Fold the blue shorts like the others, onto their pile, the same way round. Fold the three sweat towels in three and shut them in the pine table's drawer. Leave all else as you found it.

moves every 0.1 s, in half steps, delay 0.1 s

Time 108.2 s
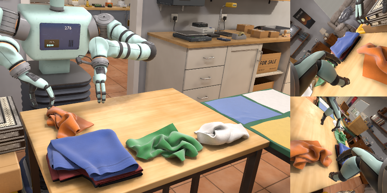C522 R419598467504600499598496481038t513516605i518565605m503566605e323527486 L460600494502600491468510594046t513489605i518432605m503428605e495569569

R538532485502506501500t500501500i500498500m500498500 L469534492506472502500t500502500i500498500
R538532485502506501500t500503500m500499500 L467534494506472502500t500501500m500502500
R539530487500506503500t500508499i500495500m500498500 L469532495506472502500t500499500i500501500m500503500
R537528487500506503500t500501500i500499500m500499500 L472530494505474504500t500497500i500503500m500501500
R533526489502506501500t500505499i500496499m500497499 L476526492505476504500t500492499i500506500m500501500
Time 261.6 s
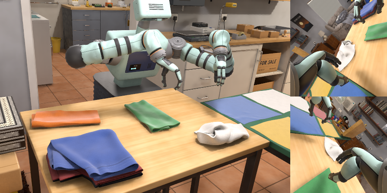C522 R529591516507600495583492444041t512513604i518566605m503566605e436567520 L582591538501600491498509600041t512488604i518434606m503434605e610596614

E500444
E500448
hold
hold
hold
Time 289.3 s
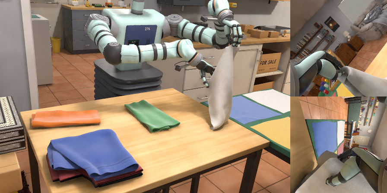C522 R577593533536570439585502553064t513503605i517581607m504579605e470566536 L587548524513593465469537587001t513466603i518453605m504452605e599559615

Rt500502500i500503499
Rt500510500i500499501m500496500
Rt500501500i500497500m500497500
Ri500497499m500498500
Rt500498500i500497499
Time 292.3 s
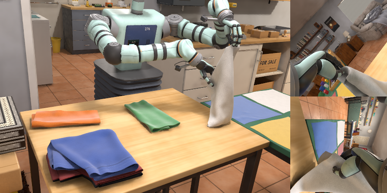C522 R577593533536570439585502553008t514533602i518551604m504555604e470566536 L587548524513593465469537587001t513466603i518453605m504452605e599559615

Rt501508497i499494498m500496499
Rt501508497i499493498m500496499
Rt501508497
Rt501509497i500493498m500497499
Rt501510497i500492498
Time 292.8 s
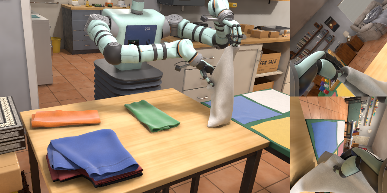C522 R577593533536570439585502553003t514534602i517550604m504551603e470566536 L587548524513593465469537587001t513466603i518453605m504452605e599559615

Rm500497499
Rt501510496i500491497m500496499
Rt501511496
Rm500496499
Ri499490497m500496499
Rt501512495m500495499
hold
Ri500490496
R498496503t501513495m500495498
R492494509502498501500i500489496 L496496502500504500500
R487488518503498502500 L495494501500510500500
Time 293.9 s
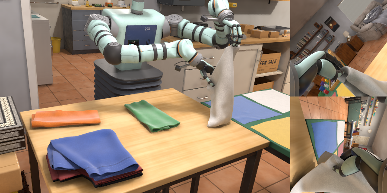C522 R577593533536570439585502553002t514535603i517549605m503549604e470566536 L587548524513593465469537587001t513466603i518453605m504452605e599559615

R481482524505500503500 L492494502500514500500
R478480526509502505500t501514494 L490494501500516500500
R477478528509500505500m501495498 L490494501497518501500
R476476530509500505500 L489494503497518501500
R476476530509500505500 L487494502500518500500
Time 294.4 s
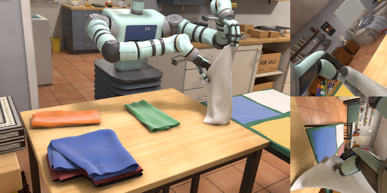C522 R572589539534575443585502553001t514535603i518548605m503549605e468563534 L585547524508593463480537591001t513466603i518453605m504452605e600559616

R475476527509500505500 L487496499500520500500
R476474525509500505500 L487496499500520500500
R474474524509500505500 L488496500500518500500
R475474523509500505500 L486494501500518500500
R473474522510500506500 L484494500500520500500
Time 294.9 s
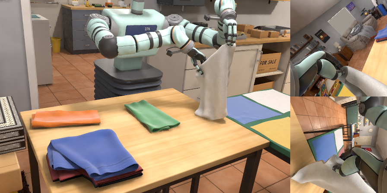C522 R565583546530581449585501553001t514535603i518548605m504549605e465558532 L582547524501593462497538593001t513466603i518453605m504453605e600560616

R473474522510500506500 L484494500500520500500
R473474522509502505500 L484494500500520500500
R472472521509502505500 L485494498503520499500
R472470521510502506500 L482494499503520499500
R471470518510502506500 L480494498500520500500
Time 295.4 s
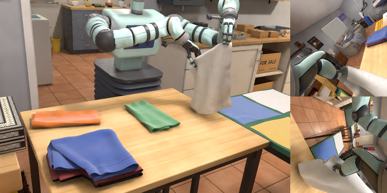C522 R558577552526586456585501553001t514535603i518548605m504549605e462552531 L578546523494593464514536592001t514466603i518453605m504453605e599559615

R471470518511500504500 L480494498500520500500
R472470516510500503500 L482494499503520499500
R473468514509502505500 L479494500503520499500
R474468513510502506500 L479496500501520498500
R474468513510500506500 L480494498500520500500
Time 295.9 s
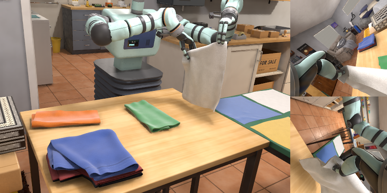C522 R551570556521591464586500551001t514535603i518548605m504549605e458545530 L573545522488594467532535588001t514466603i518453605m504453605e597558612

R474466508510502506500 L480494498500520500500
R475466506510502506500 L478494498501522498500
R475464506510502506500 L478494498501522498500
R475464506510502506500 L478494498503520499500
R476464505513502505500 L478496498503520499500
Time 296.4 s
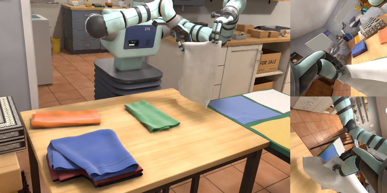C522 R544561558516595473587500550001t514535603i518548605m504549605e453538530 L568545521483594471549534580001t514466603i518452605m504453605e593556608

R478464506513502505500 L478494498501520498500
R479466504510502506500 L478494498501518498500
R480468502509502505500 L479494500501516498500i499510496
R486474501507500504500 L484494500501512498500
R490480501503500502500 L490496501500508500500
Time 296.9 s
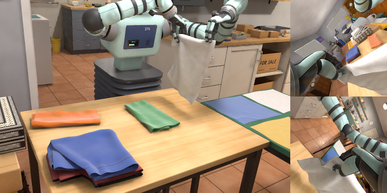C522 R538553559511598483588499548001t514535603i518548605m504549605e450533530 L562544520479595476563532571001t515466603i518452605m504453604e589552604

R495490501502500501500 L495496501500506500500
R498496503
hold
hold
hold
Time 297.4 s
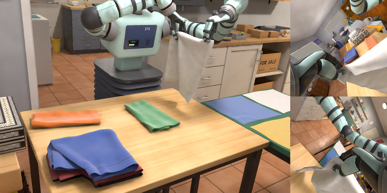C522 R537550559509598485587499548001t514535603i518548605m504549605e449531530 L561544519478595478567531568001t515466603i517452605m504453604e587551603

hold
hold
R501498503
hold
hold
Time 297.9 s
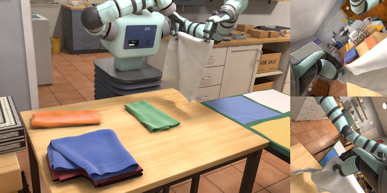C522 R537550559509598485587499548001t514535603i518548605m504549605e449531530 L561544519478595478567531568001t515466603i517452605m504453604e587551603

hold
hold
hold
hold
hold
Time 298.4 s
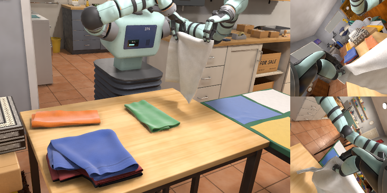C522 R537551559509598485587499548001t514535603i518548605m504549605e449531530 L561544519478595478567531568001t515466603i517452605m504453604e587551603

hold
hold
hold
hold
hold
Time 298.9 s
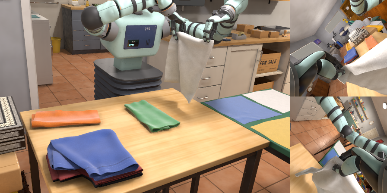C522 R537551559509598485587499548001t514535603i518548605m504549605e449531530 L561544519478595478567531568001t515466603i517452605m504453604e587551603

hold
hold
hold
hold
hold
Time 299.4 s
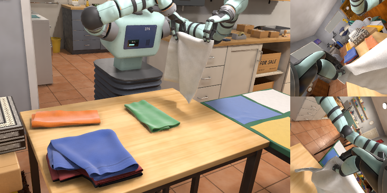C522 R537551559509598485587499548001t514535603i518548605m504549605e449531530 L561544519478595478567531568001t515466603i517452605m504453604e587551603

hold
hold
hold
hold
hold
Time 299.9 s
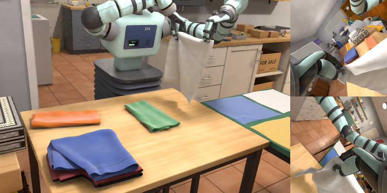C522 R537551559509598485587499548001t514535603i518548605m504549605e449531530 L561544519478595478567531568001t515466603i517452605m504453604e587551603

hold
hold
hold
hold
hold
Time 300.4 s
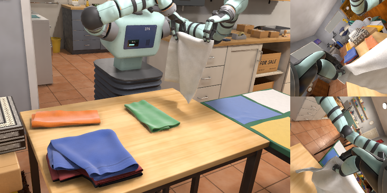C522 R537551559509598485587499548001t514535603i518548605m504549605e449531530 L561544519478595478567531568001t515466603i517452605m504453604e587551603

hold
hold
hold
hold
hold
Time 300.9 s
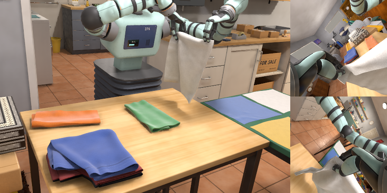C522 R537551559509598485587499548001t514535603i518548605m504549605e449531530 L561544519478595478567531568001t515466603i517452605m504453604e587551603

hold
hold
hold
hold
hold
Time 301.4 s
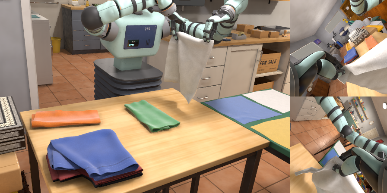C522 R537551559509598485587499548001t514535603i518548605m504549605e449531530 L561544519478595478567531568001t515466603i517452605m504453604e587551603

hold
hold
hold
hold
R501504503499500502500 L501500505501500498500
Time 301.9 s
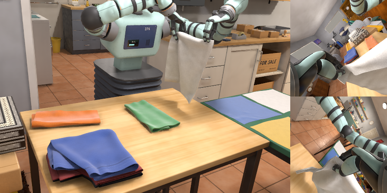C522 R537551559509598485587499548001t514535603i518548605m504549605e449531530 L561544519478595478567531568001t515466603i517452605m504453604e587551603

R505510503 L503502506502500497500
R510516503500502504500 L508504507502502497500
R511522504499502506500 L509506508505502496500
R513524505497502505500 L509508508505502496500
R513526505497500505500 L509508508505502496500
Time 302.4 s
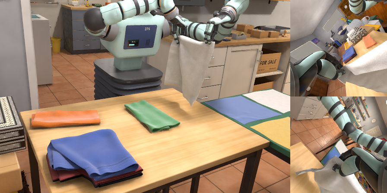C522 R539555559505599484588503548001t514534603i518548605m504549605e452532530 L562546521481596481568527568001t515467603i517452605m504453604e588551603

R511524504500500504500 L508508510506502494500
R511524504500500504500m500495498 L507506509504502493500
R511524504497502505500 L507506509503502495500
R511524504497502505500 L507508509505502496500
R511524504500500504500 L509508508506502494500
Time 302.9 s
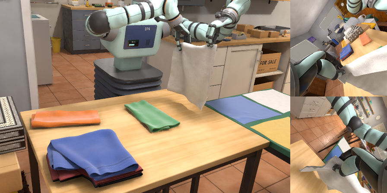C522 R543563560500598482588508547001t514534603i518548605m504549604e456535531 L565549522485598485571521568001t515467603i517452605m504454604e588550604

R511524504500500504500 L509506508506502494500
R511522504497502505500 L507506509505502496500
R510520503 L505506508502502497500
R507514504499500502500 L504504505502500497500
R503508502499500502500 L502502504502500497500
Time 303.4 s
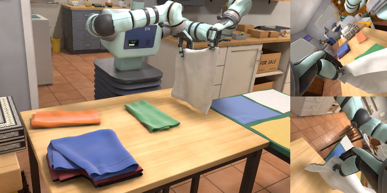C522 R546570561496598481588512546001t514534603i518548605m504549604e461537531 L568552524489599489572515567001t515467603i517452605m504454604e589550604

R501504503 L500498504
hold
hold
hold
hold
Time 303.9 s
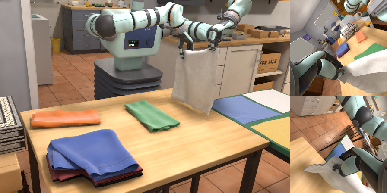C522 R546571561495598481588513546001t514534603i518548605m504548604e462538532 L568552524490599490573514567001t515467603i517452605m504454604e589549604

hold
L496498502
hold
hold
hold
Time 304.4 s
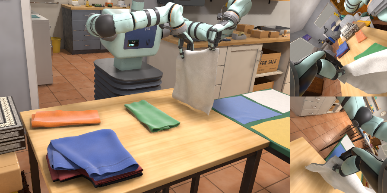C522 R546571561495598481588513546001t514534603i518548605m504548604e462538532 L568552524490599490573514567001t515467603i517452605m504454604e589550604

hold
hold
hold
hold
hold
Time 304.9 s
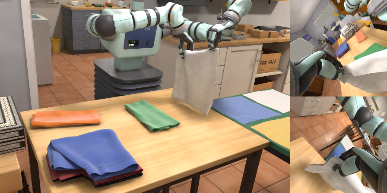C522 R546571561495598481588513546001t514534603i518548605m504548604e462538532 L568552524490599490573514567001t515467603i517452605m504454604e589550604

hold
hold
hold
hold
hold
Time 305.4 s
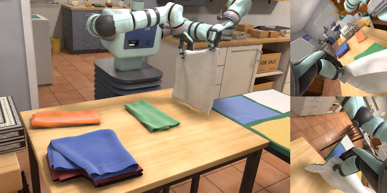C522 R546571561495598481588513546001t514534603i518548605m504548604e462538532 L568552524490599490573514567001t515467603i517452605m504454604e589550604

hold
hold
R501504503 L501504503501500498500
R501514503502500497500 L502512504504500498500
R501520503503498495500 L500518504505500496500
R499522502504498493500 L498520503503500495500t500487495
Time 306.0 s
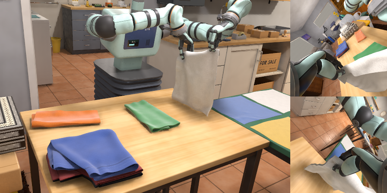C522 R547573561496598482588512546001t514534603i518548605m504548604e462539531 L568554524491599491573513567001t515467603i517452605m504454604e589550604

R494520499504500493500 L494518499503500495500
R487516495503500495500 L487514495505500496500
R477512491502498497500 L477510491505500496500
R472510488502498497500 L472510488503500495500
R471508486502500497500 L470510487502500497500
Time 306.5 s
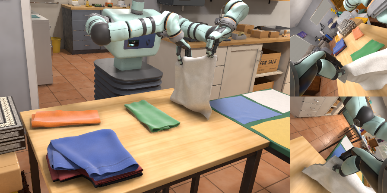C522 R545579560501599485588506547001t514534603i518548605m504549604e457546530 L566559523495600496573507568001t515467603i517452605m504454604e587551602

R471510486502500497500 L470512487502500497500
R475514488502500497500e470528496 L475512488502500497500
R478514490e473528498 L477514491
R478516490501500498500 L479516492501500498500
R480516491 L479516492
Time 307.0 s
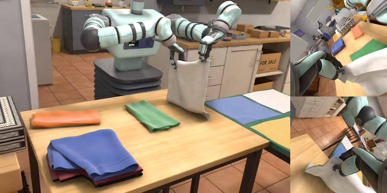C522 R538583556505599487588502548001t514534603i518548605m504549605e448552528 L559564518498600498573503568001t515467603i517452605m504454604e582551599

R480518491 L479516492501500498500
R480518491501498498500 L481518493
R480518491 L482518492501500498500
R482518492 L480518491
R482518492 L479516492
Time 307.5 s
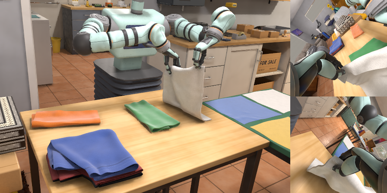C522 R532588552507599488588500548001t514534603i518548605m504549605e440556528 L554569515499600499573501568001t515467604i517453605m504454604e577553597

R480518491 L481516493
R479518492 L481516493
R482516492499502502500 L481518493497500501500
R482516492 L481518493496500502500
R482516492498500503500 L481516493
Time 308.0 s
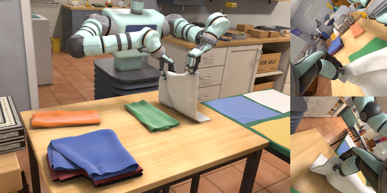C522 R527594549506599487588501548001t514534603i518548605m504549605e434559529 L549575512499600499573501568001t515467604i517453605m504454604e573555595

R483516493 L482514494499500502500
R485514494 L484512495
R488510497499500502500 L489510498497500501500
R492506498 L493506500497500501500
R496502500 L496502502
